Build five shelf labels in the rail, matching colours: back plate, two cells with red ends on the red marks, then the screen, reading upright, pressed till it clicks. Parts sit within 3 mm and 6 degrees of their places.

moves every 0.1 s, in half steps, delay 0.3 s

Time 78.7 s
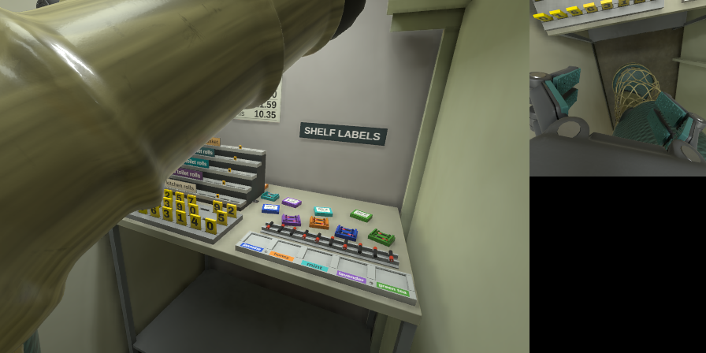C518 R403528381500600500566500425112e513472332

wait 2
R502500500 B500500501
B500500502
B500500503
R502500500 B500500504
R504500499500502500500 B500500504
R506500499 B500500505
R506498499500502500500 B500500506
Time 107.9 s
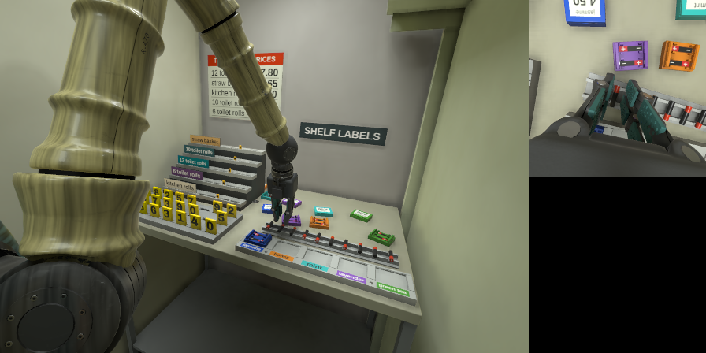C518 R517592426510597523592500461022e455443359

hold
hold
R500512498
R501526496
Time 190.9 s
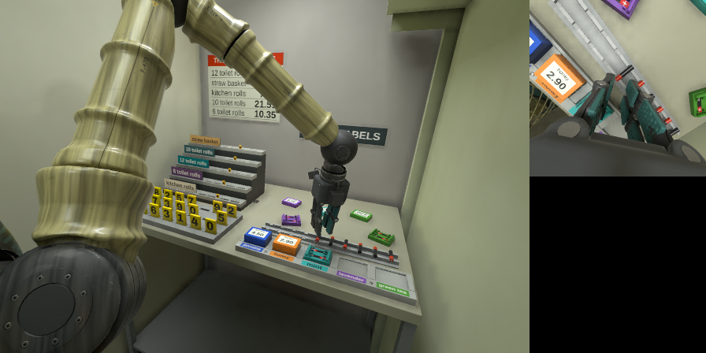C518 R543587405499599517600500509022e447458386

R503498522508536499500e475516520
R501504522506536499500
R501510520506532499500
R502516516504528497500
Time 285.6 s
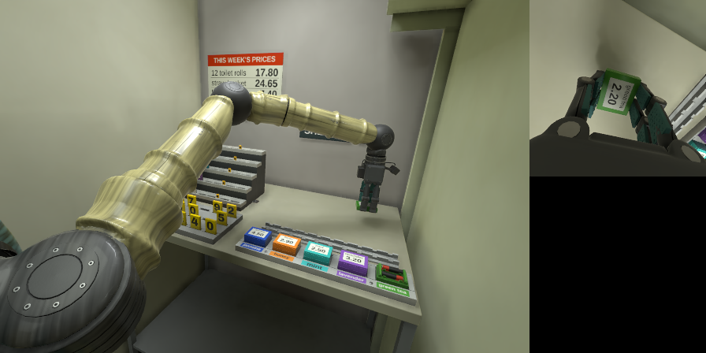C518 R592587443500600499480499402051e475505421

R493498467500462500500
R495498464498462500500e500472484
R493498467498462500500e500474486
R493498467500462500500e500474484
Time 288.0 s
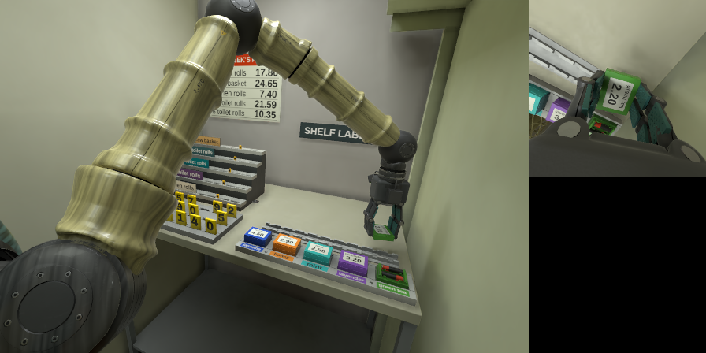C518 R584587399500600500600500498051e482465386

R493500467498462500500e513478462
R493500467500462500500e510478460
R493498467500462500500
R493498467500464500500
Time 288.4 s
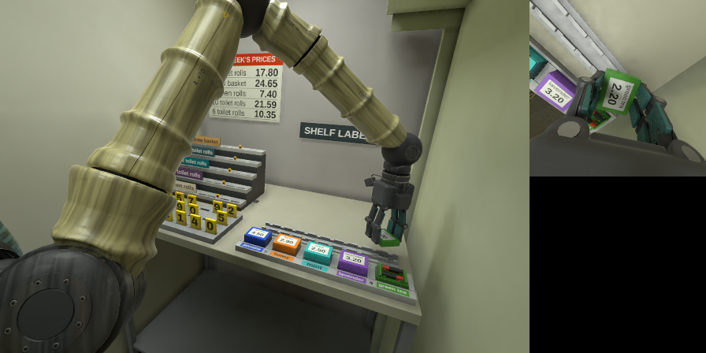C518 R582587393500600499597500523051e485459377

R493498467500464500500e501488480
R493498467498462500500e489498506
R491498469498462500500e489498508
R491500467500462500500e492496501
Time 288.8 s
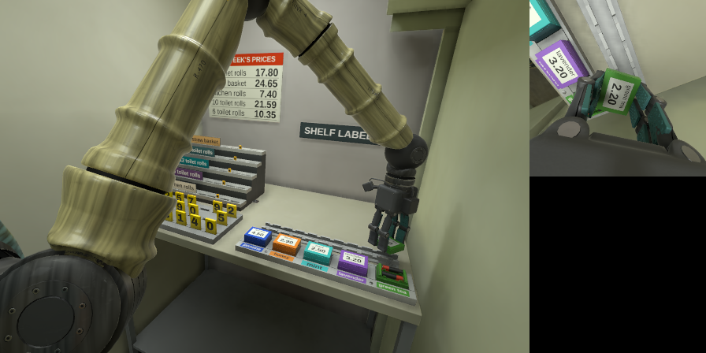C518 R581587385500600500586500552051e487455368

R493498465500462500500e495496493
R493498467500464500500e503490475
R493502469500464500500e511484464
R496504470500466500500
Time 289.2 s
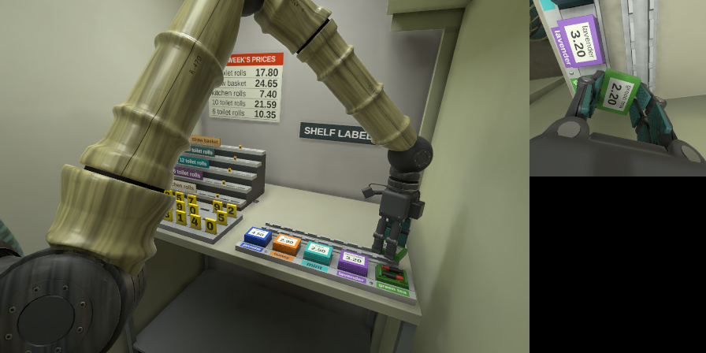C518 R580587378500600500567500574051e486454368

R494510475498472500500
R495514480498478500500
R496512488500486500500
R499508492500492500500
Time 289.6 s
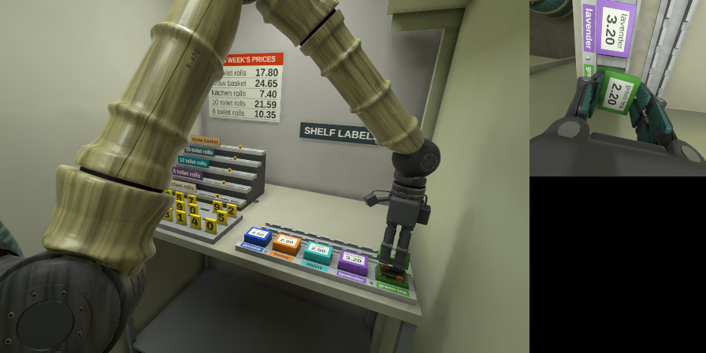C518 R578588371500600499547500588051e488451361

R499504494500496500500
hold
hold
R498500500
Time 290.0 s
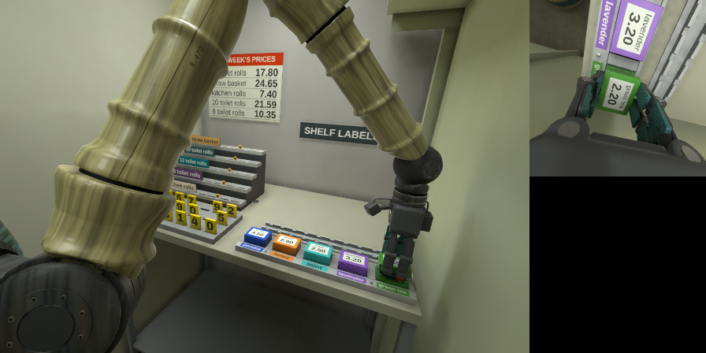C518 R578590370500600499540501592051e491451358

hold
hold
hold
R498508500
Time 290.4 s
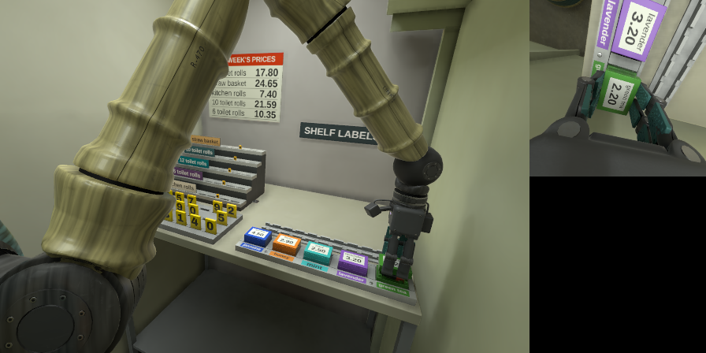C518 R578591370500600499540501592051e491451358

R498518500
R498522500
R498518498
hold
R498502500
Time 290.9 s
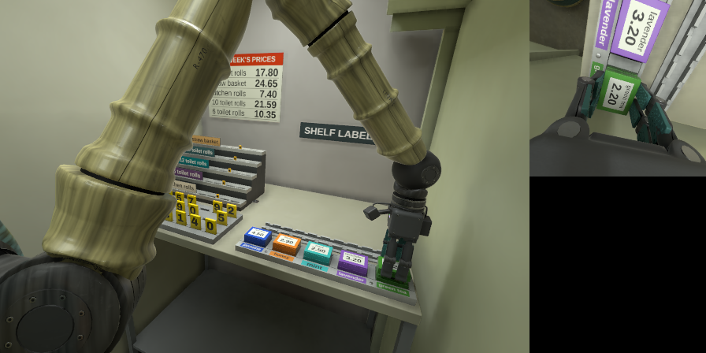C518 R578594370500600499540501592051e493452358

hold
hold
R500510500
R500516500
R500522500e509510509
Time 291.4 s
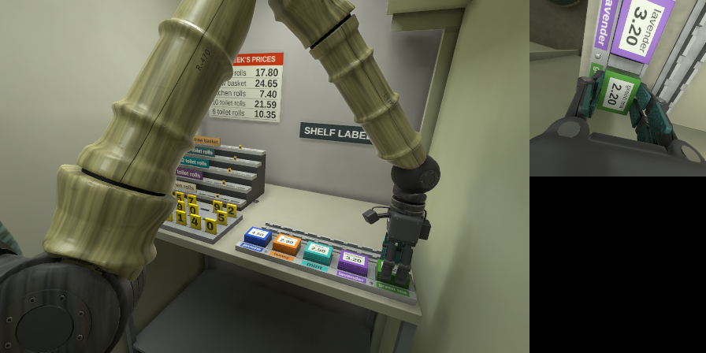C518 R578595369500600499540500592051e494452358

R500528500e512512510
R498532500e514512510
R498536500e516512512
R498538500e516512510
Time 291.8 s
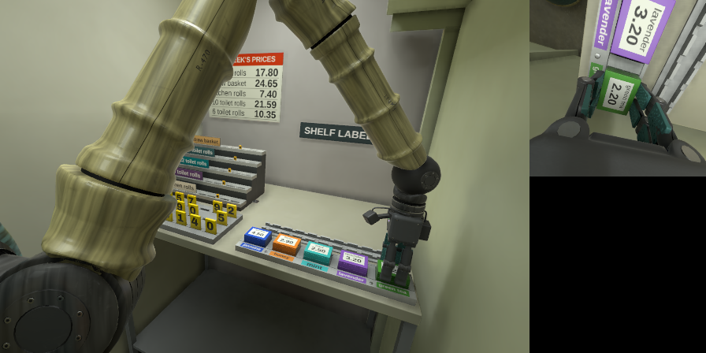C518 R578595369500600500540500592051e494453358

Re516512510
hold
hold
R500520500
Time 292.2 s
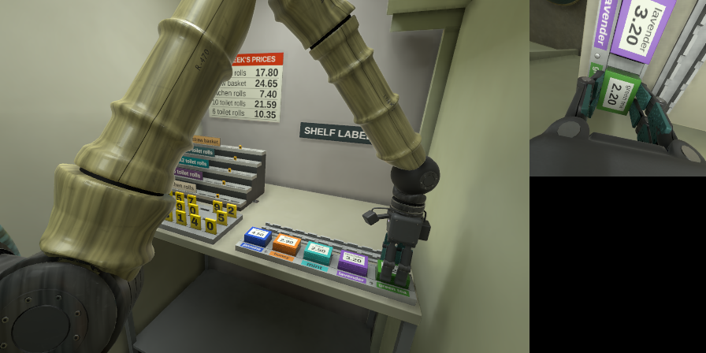C518 R578595369501600500540500592051e494453358

R498504500500500502510
R498502500500500502509
R500498500
hold
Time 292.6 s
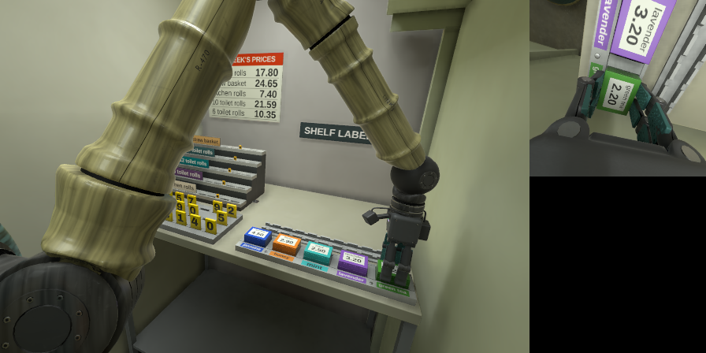C518 R578596370500600500540500592062e494452358

hold
hold
hold
R498496500
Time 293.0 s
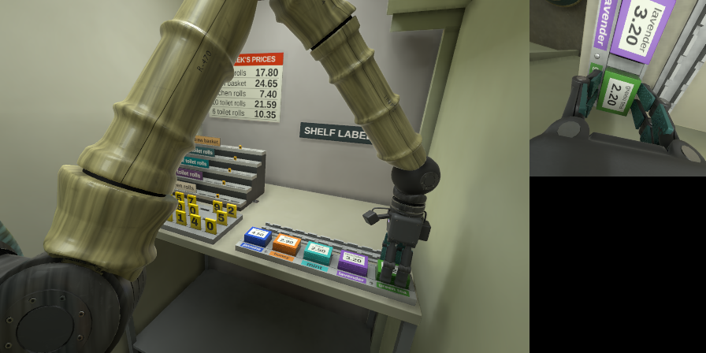C518 R578595370500600500540500592060e494452358

R498494500
hold
hold
R500498498
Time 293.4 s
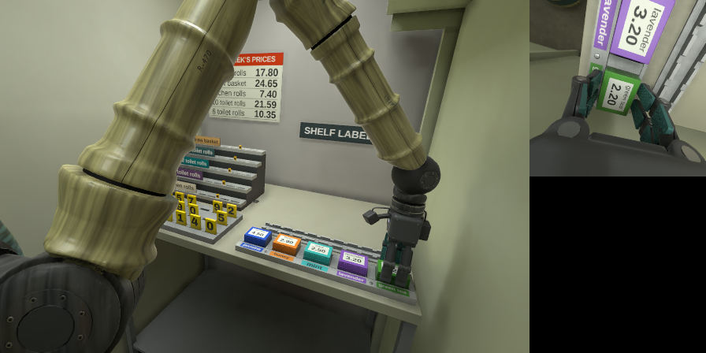C518 R578595370500600500540500592060e494452358

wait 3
R498486500
R498470500500500498530e476492501
R498450500e466488501
R498436500e461484496
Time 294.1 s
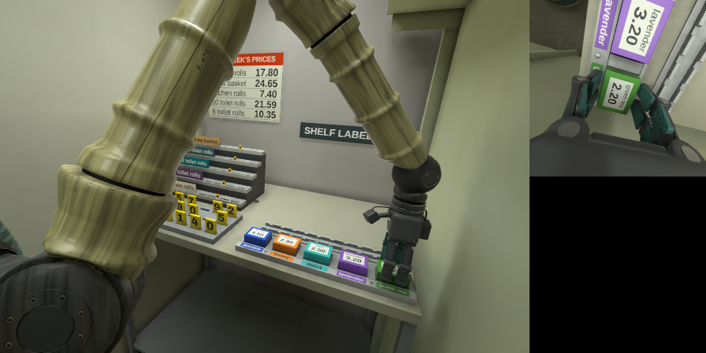C518 R578594369500600500540500592060e493452357

R500424498e458480490
R500422498e458480488
R498430500e464484489
R498444500e473490492
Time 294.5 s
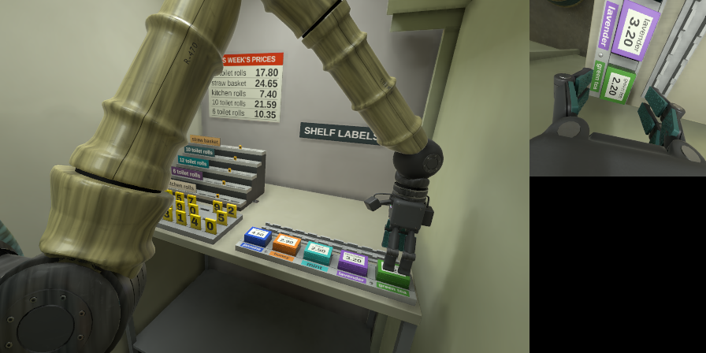C518 R578581369501600500540500592090e484448356

R500462500e483494494
R500476500e492496497
Re498498500
hold
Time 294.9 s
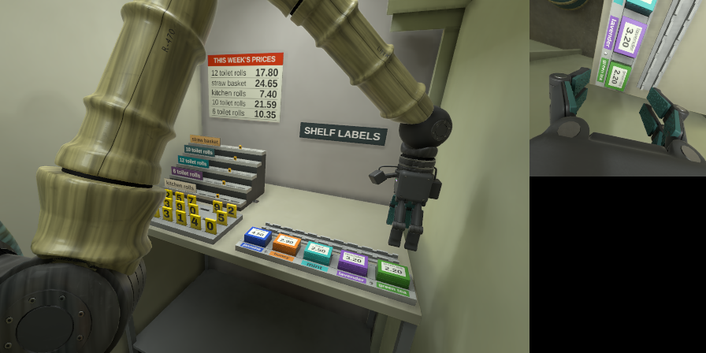C518 R578569370501600500540500592090e478445354

R498500500
hold
hold
hold
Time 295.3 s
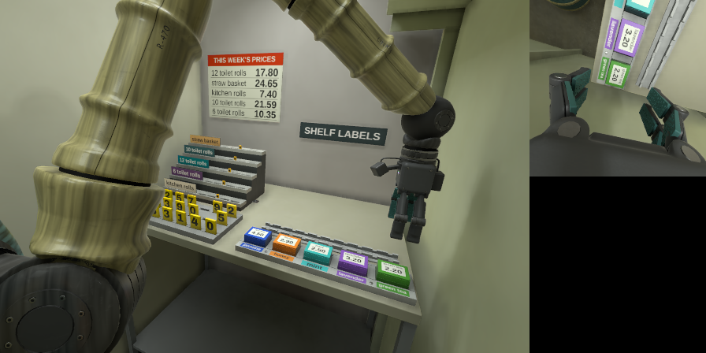C518 R578567370501600500540500592090e477445354

hold
hold
hold
hold
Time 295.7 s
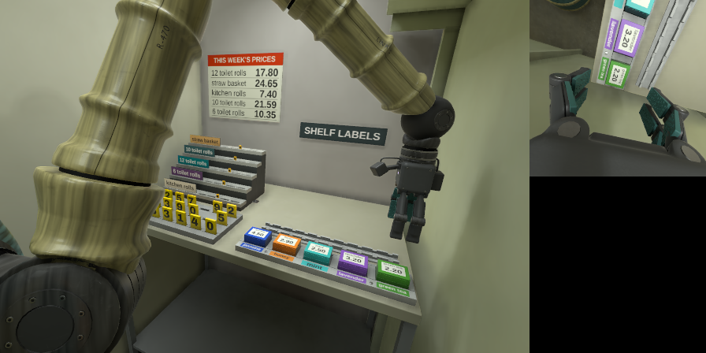C518 R578567370501600500540500592090e477445354

hold
hold
hold
hold
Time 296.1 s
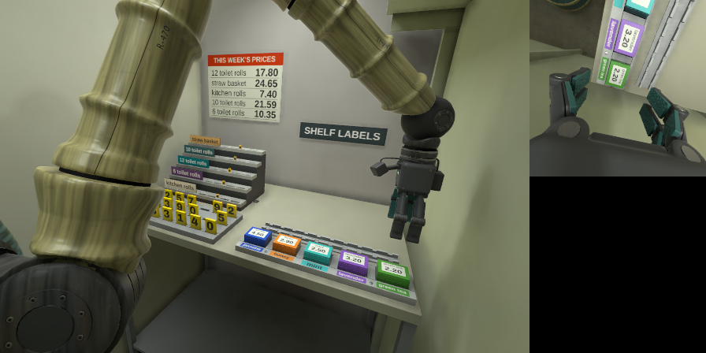C518 R578567370501600500540500592090e477445354

hold
hold
hold
hold
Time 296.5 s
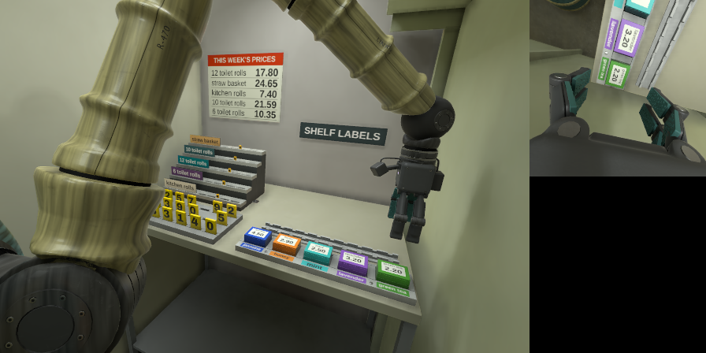C518 R578567370501600500540500592090e477445354

done
